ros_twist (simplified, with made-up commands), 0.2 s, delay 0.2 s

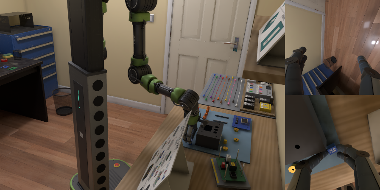R 153 -564 889, -10 -7 -99, -95 -28 11, 20, tips 0 -19 146, 12 19 146, -12 18 147. L 217 647 876, 54 41 -74, -62 -40 -67, 126, tips 0 75 145, 12 -74 147, -12 -74 147. Base. Camera -723 -1295 1620, 56 72 -41, 80 -60 3

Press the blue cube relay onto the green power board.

right_twist: {linear: {x: 0.000, y: 0.000, z: 0.000}, angular: {x: 0.00, y: 0.00, z: 0.00}}
right_gripper: {position: 0.015}
right_thumb: {thumb_x: 0.000, thumb_y: -0.018, thumb_z: -0.004}
right_index: {index_x: 0.000, index_y: 0.024, index_z: 0.001}
right_middle: {middle_x: 0.000, middle_y: -0.013, middle_z: 0.000}
left_twist: {linear: {x: 0.000, y: 0.000, z: 0.000}, angular: {x: 0.00, y: 0.00, z: 0.00}}
left_gripper: {position: 0.126}
left_thumb: {thumb_x: 0.000, thumb_y: 0.000, thumb_z: 0.000}
left_index: {index_x: 0.000, index_y: 0.000, index_z: 0.000}
left_middle: {middle_x: 0.000, middle_y: 0.000, middle_z: 0.000}
cmd_vel: {linear: {x: 0.000, y: 0.000}, angular: {z: 0.00}}
